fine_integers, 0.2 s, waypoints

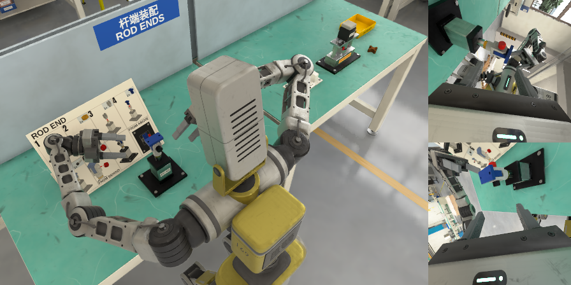R 328 -35 267, 23 66 -71, -2 -73 -68, 70. L 469 126 219, -55 -81 -20, -1 -23 97, 70. Base. Camera -299 364 1100, 50 -41 -76, -66 -75 -2
32783,-3510,26674,-23765,1323,-2719,7008,46878,12619,21889,17517,-4204,-5227,6971,0,0,0

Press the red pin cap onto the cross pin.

done
